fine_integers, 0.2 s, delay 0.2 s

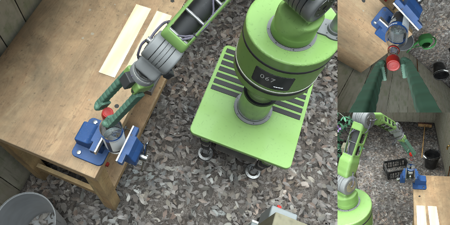R 626 -439 349, 27 -45 -85, 63 75 -20, 33. Camera 999 -104 1327, -41 -15 -90, -38 93 1
62582,-43945,34880,8448,25406,-4999,3253

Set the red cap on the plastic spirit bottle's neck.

62483,-43978,34373,8461,25406,-4993,44
